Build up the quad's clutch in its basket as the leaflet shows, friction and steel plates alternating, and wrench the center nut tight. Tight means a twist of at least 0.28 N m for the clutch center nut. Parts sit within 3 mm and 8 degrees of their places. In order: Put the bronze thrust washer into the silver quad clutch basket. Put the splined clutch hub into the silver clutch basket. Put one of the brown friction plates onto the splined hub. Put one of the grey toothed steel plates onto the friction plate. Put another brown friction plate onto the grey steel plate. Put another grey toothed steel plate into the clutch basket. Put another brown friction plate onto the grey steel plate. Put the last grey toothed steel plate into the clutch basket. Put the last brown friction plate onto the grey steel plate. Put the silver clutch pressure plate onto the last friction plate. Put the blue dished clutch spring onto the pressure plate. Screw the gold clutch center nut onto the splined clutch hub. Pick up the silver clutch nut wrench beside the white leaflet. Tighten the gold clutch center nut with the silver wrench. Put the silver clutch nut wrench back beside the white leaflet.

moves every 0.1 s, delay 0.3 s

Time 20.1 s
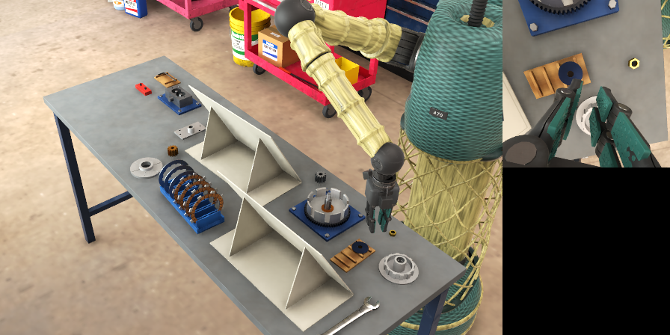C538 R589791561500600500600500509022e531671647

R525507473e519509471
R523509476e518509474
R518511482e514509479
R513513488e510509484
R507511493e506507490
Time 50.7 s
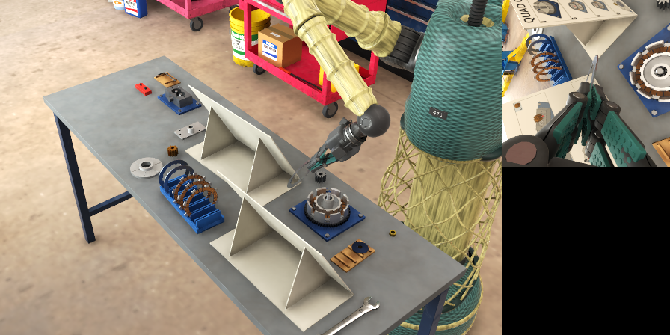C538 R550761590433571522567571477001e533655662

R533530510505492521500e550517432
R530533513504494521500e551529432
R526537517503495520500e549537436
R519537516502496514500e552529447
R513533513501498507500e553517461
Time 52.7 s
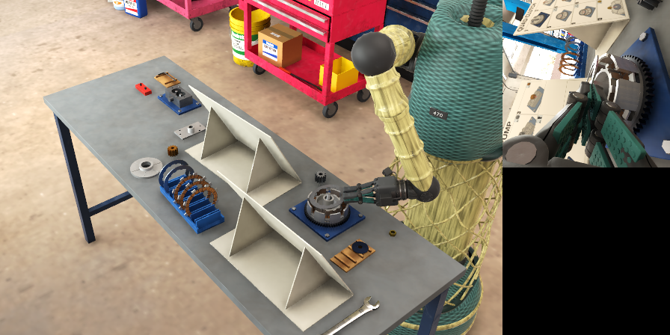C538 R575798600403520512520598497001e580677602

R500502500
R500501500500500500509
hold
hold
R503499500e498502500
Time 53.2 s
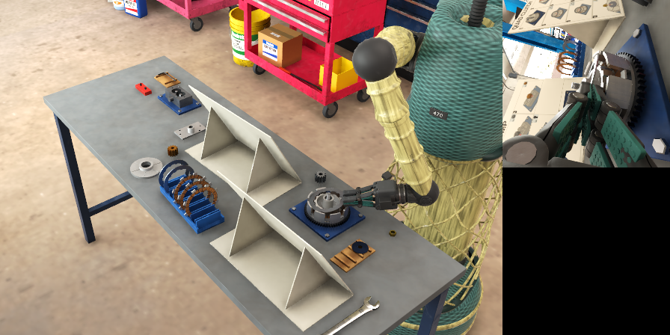C538 R575802600403520513520598497001e581680600

R505499500
R507498500
R508498499
R507498499
R505499499
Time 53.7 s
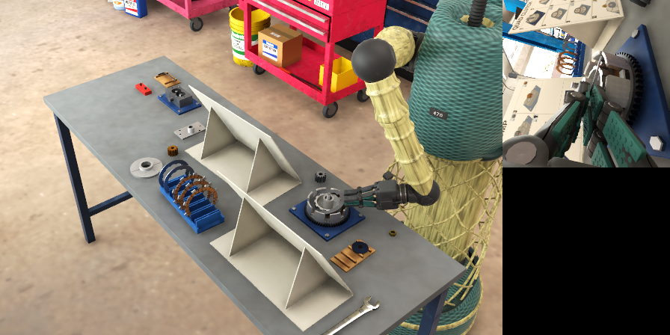C538 R576801600403520513520598497005e581681600

hold
hold
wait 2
R502496500
R503491500
R501485500e498487506
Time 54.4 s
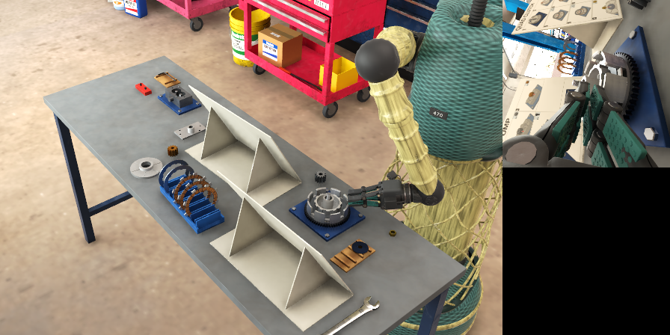C538 R578801600403520513520598497005e582681599

R496480499e494482510
R486476498e491475516
R476473497e501464519
R466471498500502497500e499454527
R460470498500504494513e483455537
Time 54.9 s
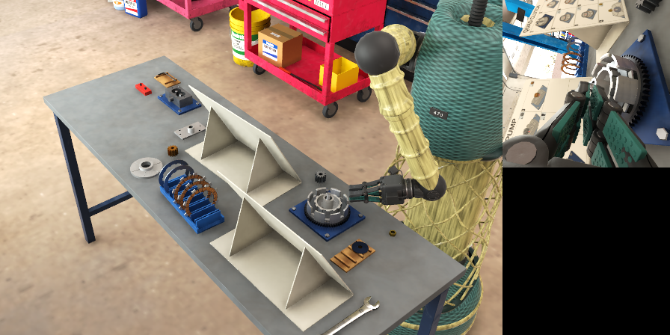C538 R578795599403520513520598497005e582675602

R454471500498508488500e481449547
R448474502496512482500e494441553
R447475502495514479500e503443554
R446477503493515478500e503452552
R443482503491515477500e500463546
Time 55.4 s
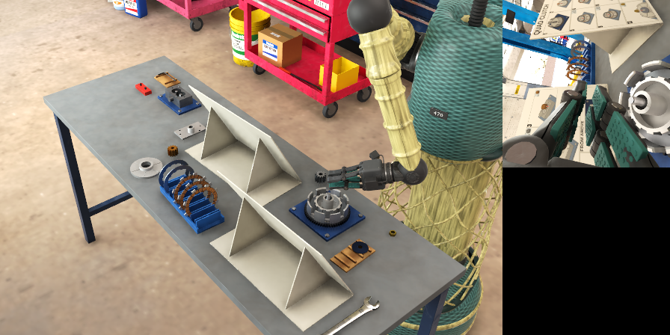C538 R559780599407530519530595494019e577652620

R440486504490515477500e494474540
R440489505489515478500e486484534
R440492505488515480500e478493529
R440497504487515481500e471502525
R439501503485515481500e465508523
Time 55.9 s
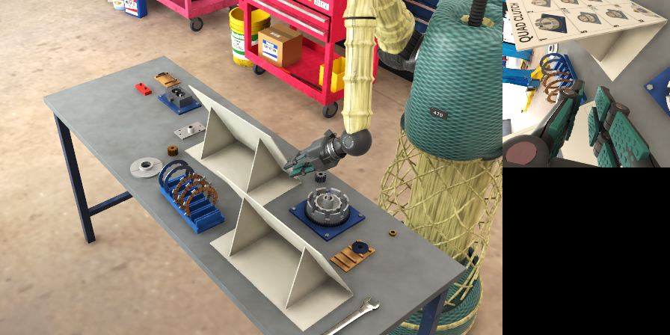C538 R524768601439571535562570465018e575627649

R438504502484515482500e461514520
R439507501484515484500e457520518
R443510498484514486500e451526524
R448512496484512487500e445531533
R455513496487509490500
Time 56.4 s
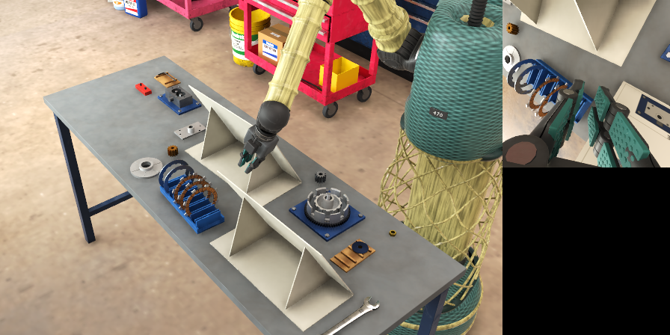C538 R493768604475593525566536434018e560631659

R462512495490505494500
R472511493494502497500
R481510493497501498500
R488509495
R493507497
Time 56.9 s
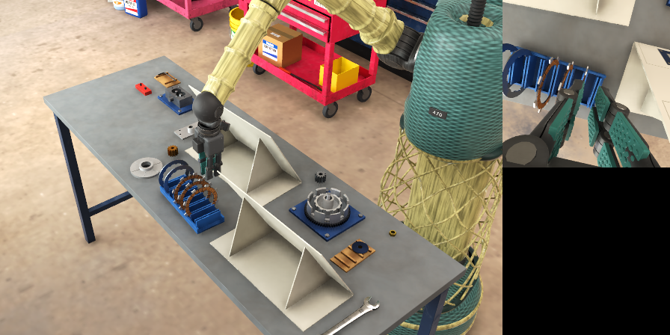C538 R463775602499600502555502416018e532650673

R498504499
hold
hold
hold
R501503499
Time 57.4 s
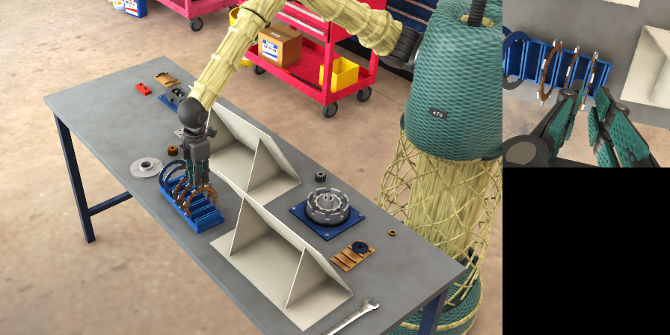C538 R458778601500600500555500416018e528654673

R501506499
R501510499
R501513499
R501515500
R501513500
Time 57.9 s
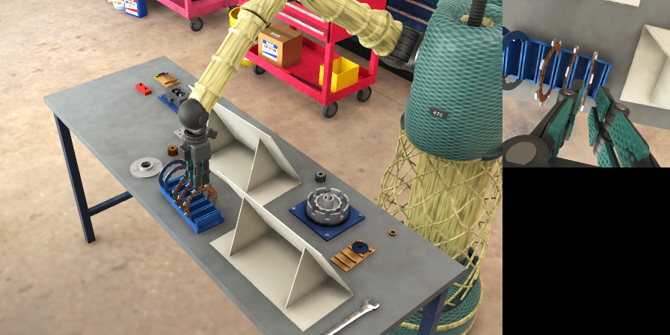C538 R458780600500600500555500416018e528655672

R500509500
R500505500
R501502500
hold
R501499500500500501482
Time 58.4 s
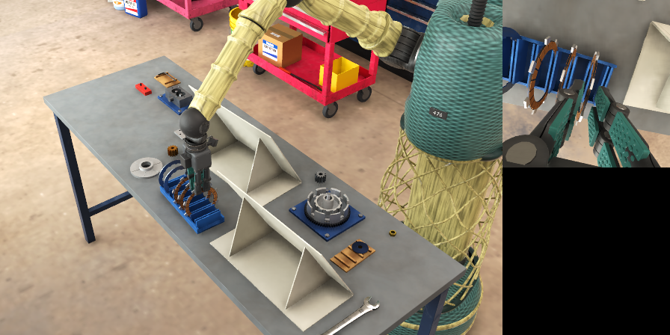C538 R458787600500600500555500416018e526658670

hold
hold
hold
hold
hold
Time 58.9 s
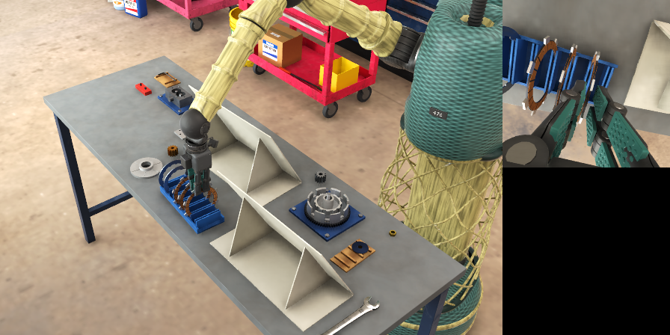C538 R459787600499600500555500416004e527658670

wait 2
Re503499496
R501500500e511496483
Re518493472
Re521494468
Re521496468
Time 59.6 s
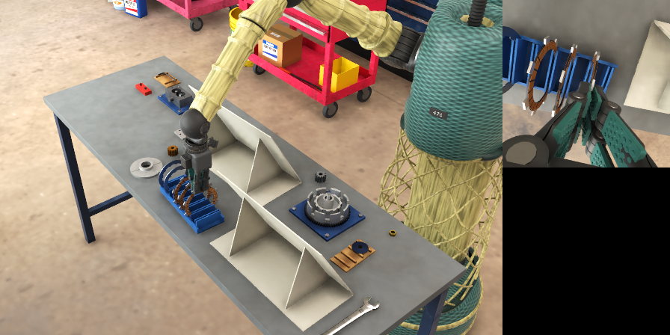C538 R458787600499600500555500416002e527658669

Re521498468
R500501500e520501468
Re521503468
R501501500e521505468
Re521507468
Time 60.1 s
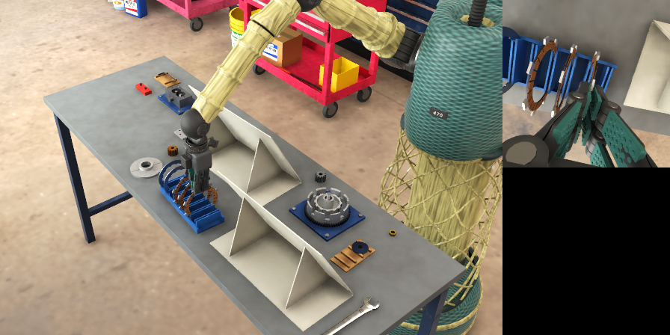C538 R459787600500600500555500416002e540655650

Re521509468
Re521511468
Re521514468
R500502500e521517468
Re520520468
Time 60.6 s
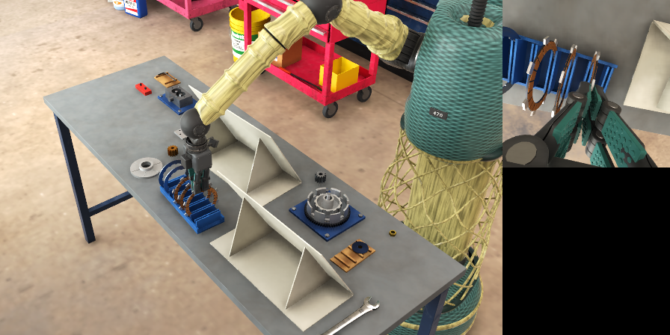C538 R459787600499600500555500416002e551659633

Re520521469
Re520524470
Re520527470
R501502501e519530471
Re517532473
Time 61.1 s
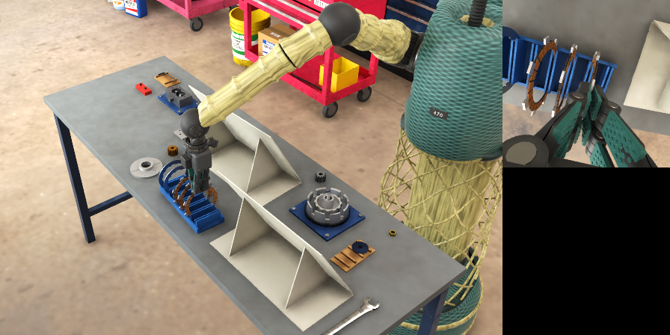C538 R458787600499600500555500416002e562669617

R500502501e516534475
R500502502500500499500e518543471
R501502499e510526484
Re502510495
hold
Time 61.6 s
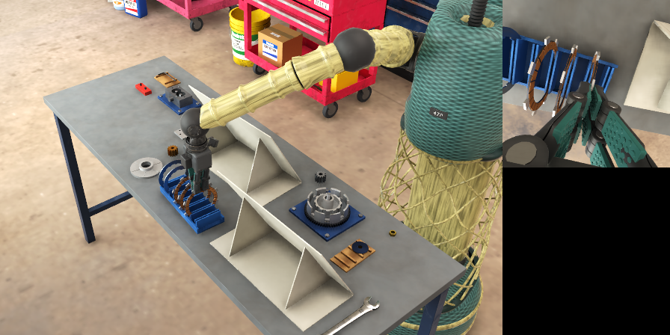C538 R459787601499600499555500416002e571685603

hold
hold
Re497495503
Re492482511
Re486472519
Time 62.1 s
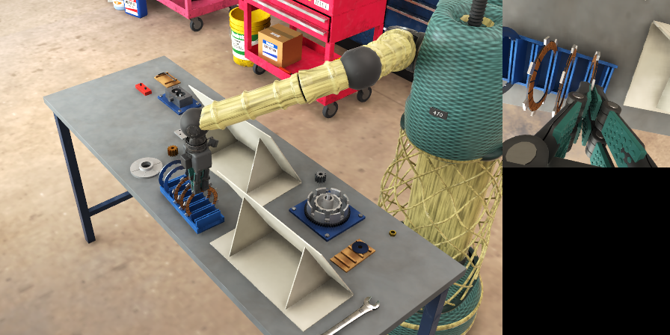C538 R459787600500600500555500417002e572688601

Re483470523
Re482472524
Re482473525
Re481475527
Re480478528
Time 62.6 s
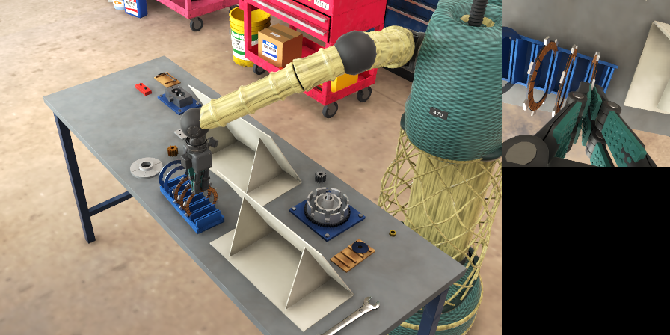C538 R459787600499600500555500417002e566674611

Re480480528
Re479482528
R501501499e479484529
Re479487529
Re479489530
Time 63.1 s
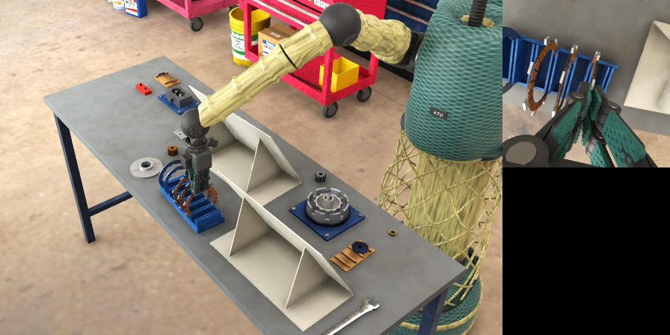C538 R459787601499600500555500416002e558664622

Re478491530
Re479493530
Re479495530
Re478496530
Re478498530
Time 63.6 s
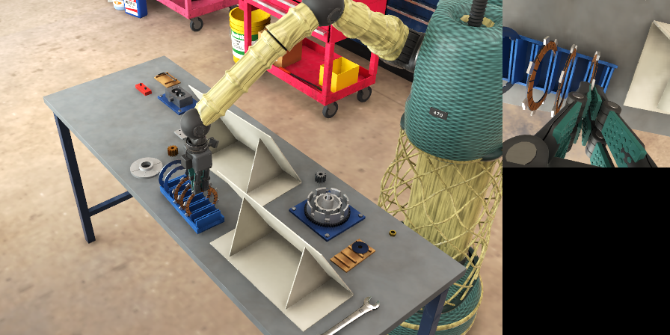C538 R459787600499600500555501416002e546656641

R500500500e479500531
Re479502531
Re479504530
Re479505530
Re479507530
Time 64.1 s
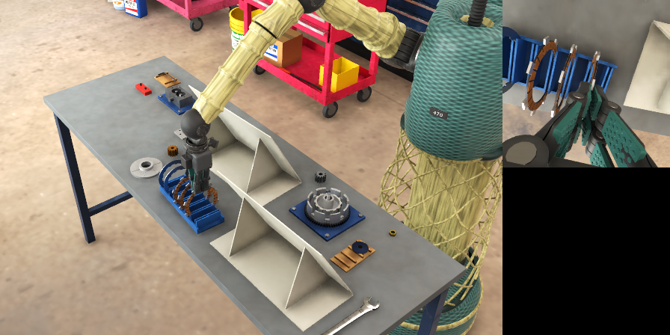C538 R459787600499600500555501416002e538655654

Re479509530
Re480511530
Re480513530
Re480516529
R500499500e481517529
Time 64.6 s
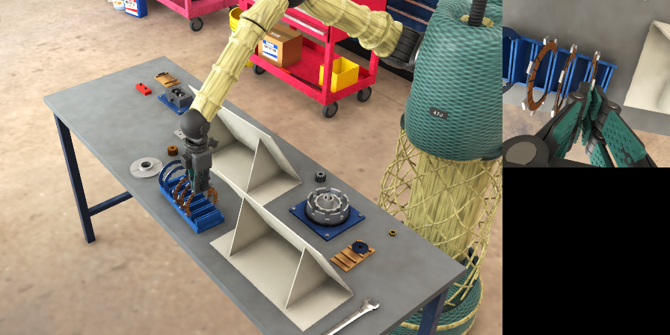C538 R459787600500600500555500416002e527658669

Re481519528
Re482520527
R501496500e488514519
R501492500e496504510
R501484499500500501500e502495505
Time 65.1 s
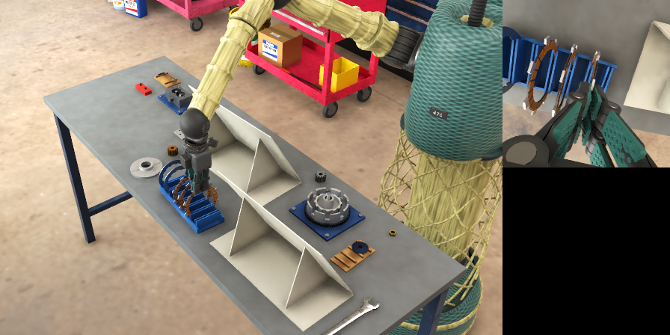C538 R458787600500600500555500416002e515669688

R501476499
R501467500
R501458500
R501452500e508482509
R501447500e509482510
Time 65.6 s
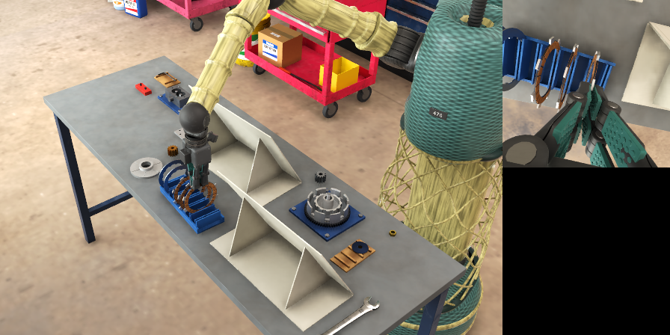C538 R458779600499600500555500416002e516666692

R503446501e510481510
R506448503e512480510
R511451507504500502500e517475506
R517453510509500505500e523469500
R526457512514500509500e532461491
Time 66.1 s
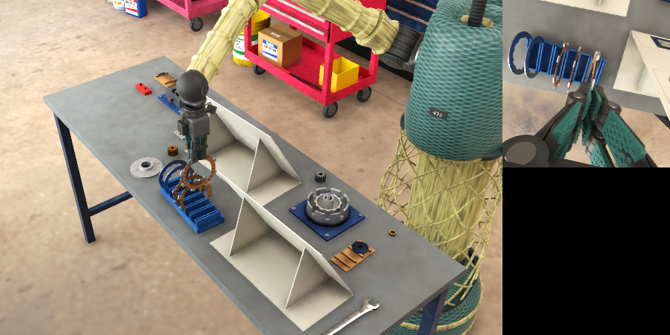C538 R459755601499600500555500416002e520657697

R534463514519499513500e541457482
R541471513522497515500e546458475
R545477511522496515500e545463474
R548484509522495515500e544469473
R549490506521495515500e546473467
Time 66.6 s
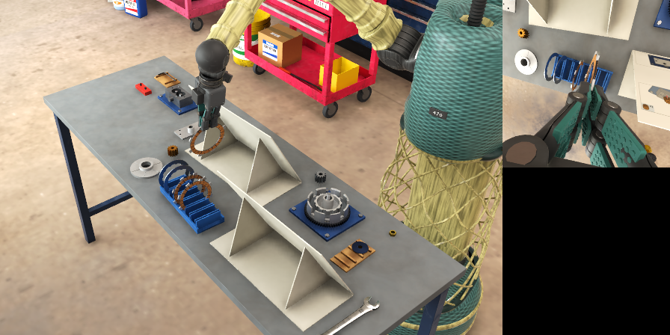C538 R472729607484596522554527420002e540634693

R551495502521494516500e550477460
R553498498520494517500e554481454
R553503496520494517500e555487450
R551506496519494517500e555493447
R549510494518494517500e556500444
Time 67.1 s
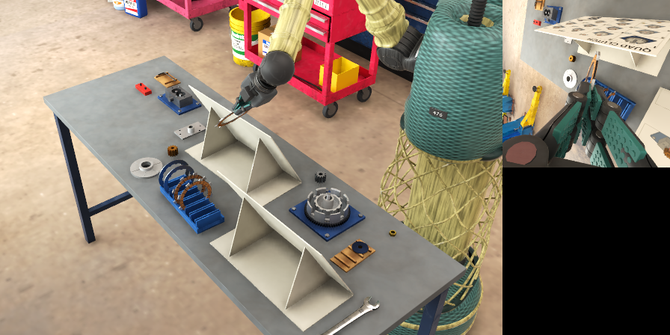C538 R495722611458576550548565441002e560622680

R550512493518494517500e556508443
R550515491515494515500e550512449
R548518490510494511500e543513459
R545521491505494506500e533511470
R543525492502494502500e507511482
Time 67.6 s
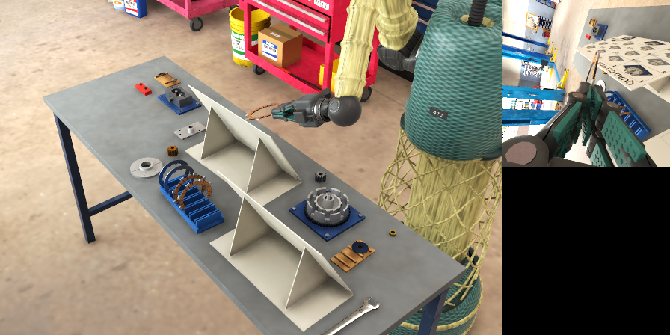C538 R526726607430533564524594478002e595620646

R542528491500494500500e494512485
R539531490500494500500e502514481
R537534490500494500500e503518476
R536537490500495499500e490523476
R530540492500496499500e490527473
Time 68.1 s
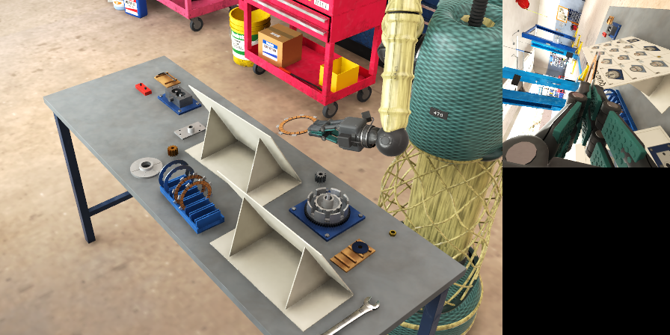C538 R548738602421522557518598487002e602625636

R525544494500497499500e500530469
R522546494e488536468
R520547494e480541469
R513548496e489541470
R509548498e491541473
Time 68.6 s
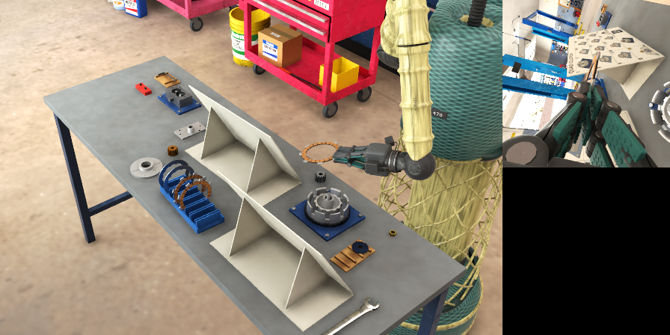C538 R567761596416522549519598489002e600643617

R507542499e477542479
R503536499e479537484
R500530500e491528487
R501525501e498521489
R501517500e500514492
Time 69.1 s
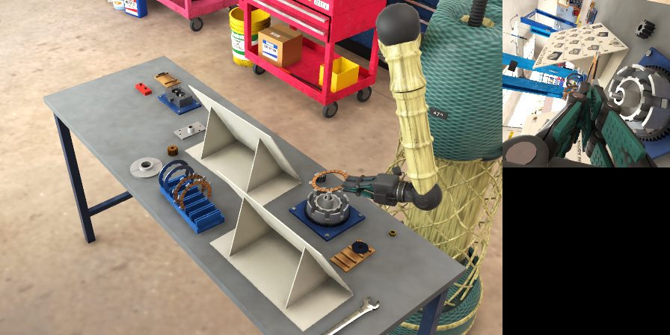C538 R574786594416522550519598489002e591666604

R500511500e499508496
R500506500
hold
hold
R500502500499499501500
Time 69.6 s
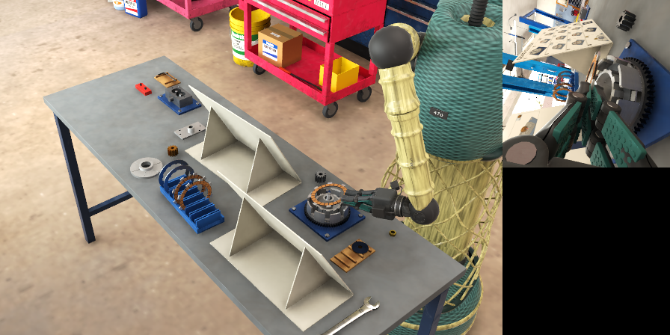C538 R574797594416522550519597489002e590673600

R498505499
R498507499500500501500
R500508500
R500507500
R500505500
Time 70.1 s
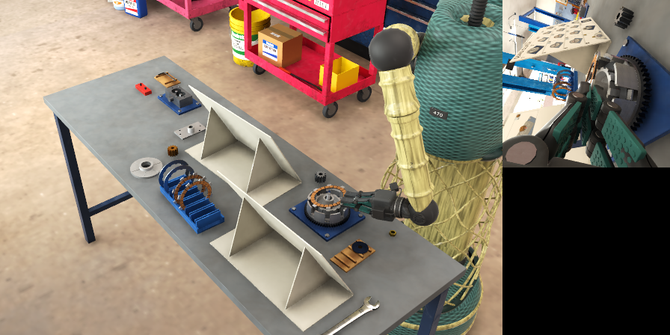C538 R573798594415522549519598488002e591674599

R500503500
R500501500500499500510
Re498502500
R501499500
R503502499
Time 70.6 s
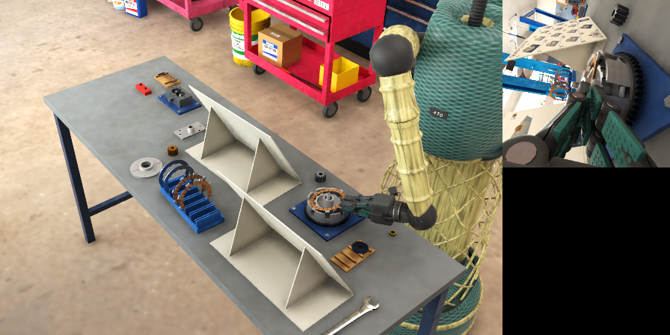C538 R573802594416522549518598488002e591677598

R505500498
R509499496500500500492
R510498495
R508498495
R505498497
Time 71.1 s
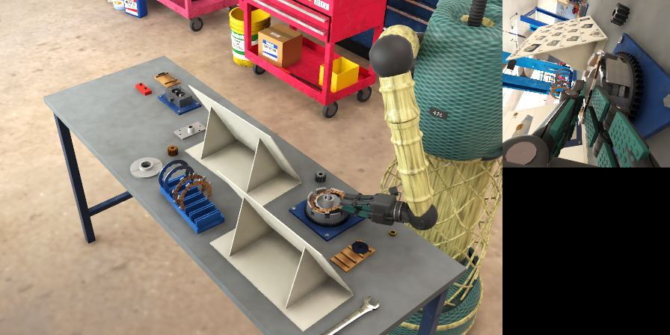C538 R574801593415521548518598489015e592677597

hold
hold
hold
hold
R502496499e497498502
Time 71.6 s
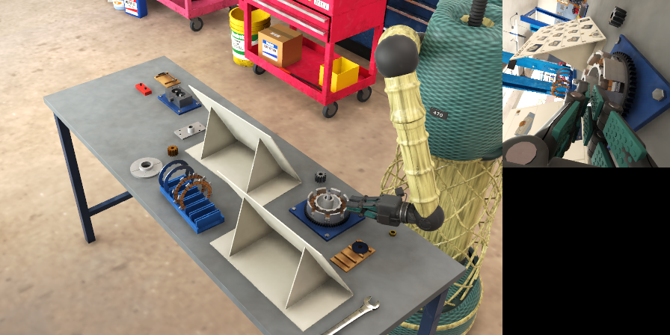C538 R577800591415521548518598488006e594677597

R503492498
R500487499
R496483500
R488478501e492481512
R478475502500501500500e485478516
R466472504e480474521
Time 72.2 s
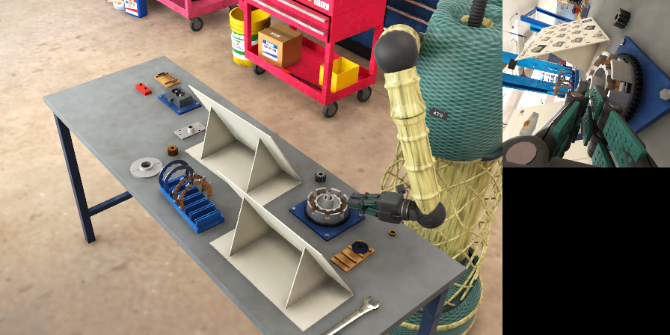C538 R577796591415521548518598488006e594674598

R458470504499502499512e476471526
R453470505497504494500e465468536
R448472506494506490500e459465545
R444476508491506486500e476457547
R444479509488506483500e498452544
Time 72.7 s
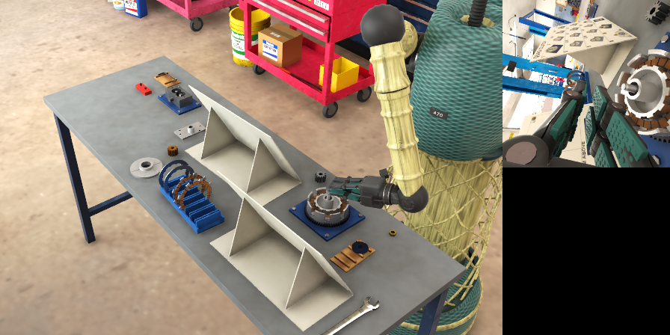C538 R561781593417524550520597487018e585661608

R445481509487506482500e507456540
R444485510487506482500e505464537
R441490512486506482500e500473533
R440494513485506483500e493481530
R442496515485506484500e486488528
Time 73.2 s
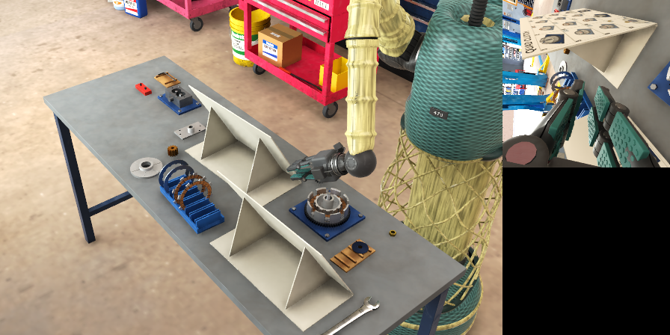C538 R527769599438559551546580462018e577635636

R443497516485506484500e478494528
R442500517484506484500e471499528
R442504518484506484500e465504529
R443506519484506485500e460509530
R443507519483506486500e457514532
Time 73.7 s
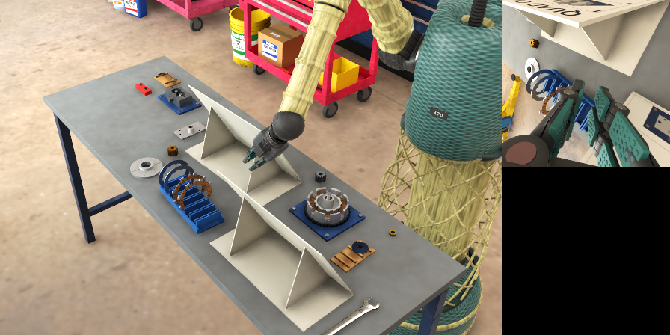C538 R494767608467587535560548436018e567630652

R444509521483507487500e456518531
R446510521484506488500e457523529
R449511520488505491500e459526529
R454512519492505494500e462527527
R462511517496503497500
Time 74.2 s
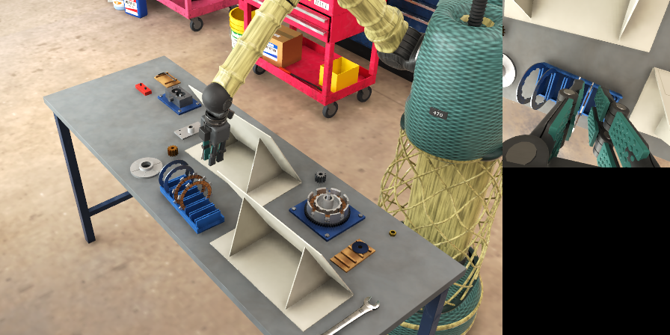C538 R466771618492599511559513421018e548636665

R469510515498502500500
R476510511
R482508508
R489506506
R494504503
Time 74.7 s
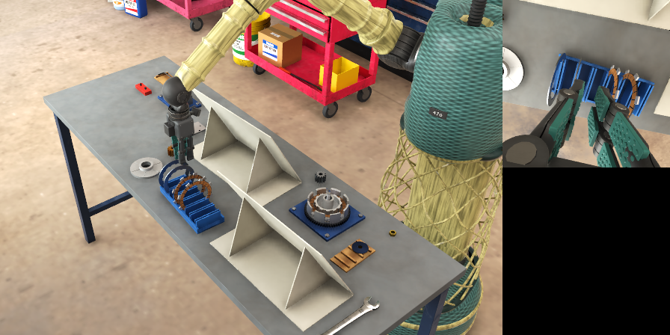C538 R443777628500600500555499416018e530650678

R498502501
hold
hold
hold
R501502500
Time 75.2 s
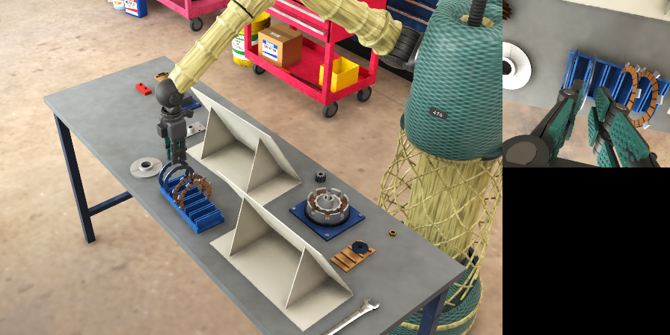C538 R439780631500600500555500416018e526654679

R501505499
R501510499
R500514499
R500515499
R501513500
R501509500
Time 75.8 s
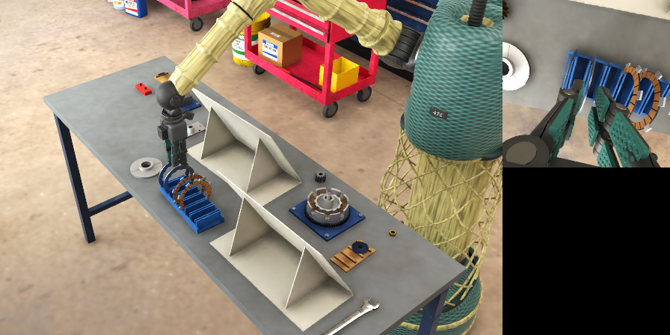C538 R439784631500600500555500416018e525657678

R501505500
hold
hold
R501499500501500500482
hold
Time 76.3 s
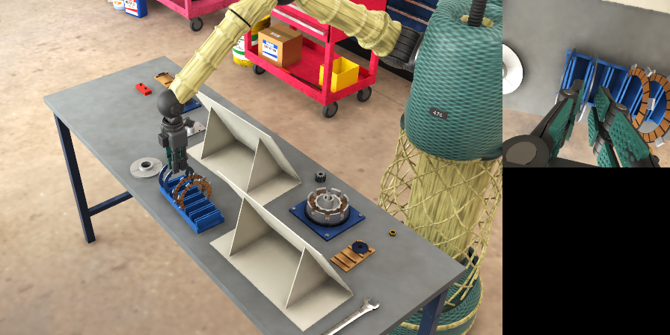C538 R439789631500600500555500416018e523659677

R501499499500500500500
R500499500
hold
hold
hold
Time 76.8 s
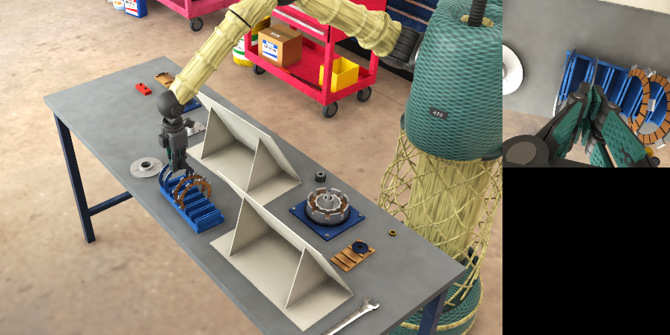C538 R439789630500600500555500416001e524659676

hold
R501495500
R501489500
R501481500
R502472500
R502463500
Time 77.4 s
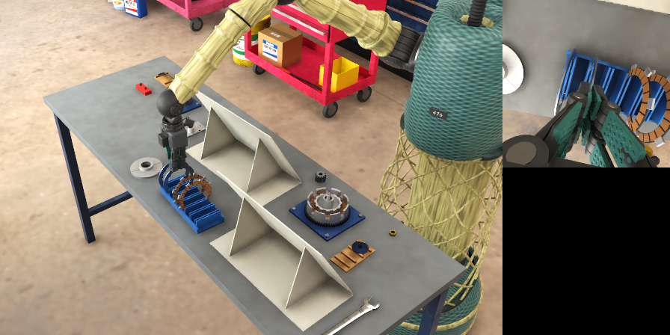C538 R439787631500600500555500416001e524658677

R501455499
R501454499
R501456500
R502462499
R506467497
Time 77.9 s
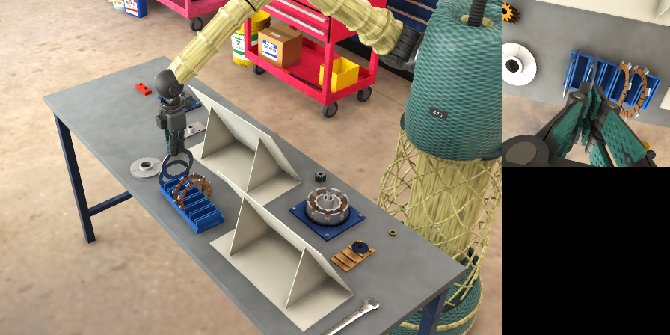C538 R439770630500600500555500416001e529650680

R514471492
R524472486
R536478480501501500500
R546485476500502500500e527478492
R553494474500503500500e529478491
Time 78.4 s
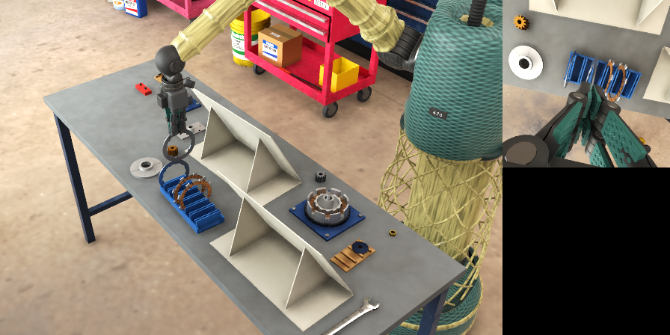C538 R443751628500600500555500416001e536641682

R557500475500504499500e531479487
R559504476500504499500
R559507477500504500500
R560510479502505500500
R560512481505505502500e539489471
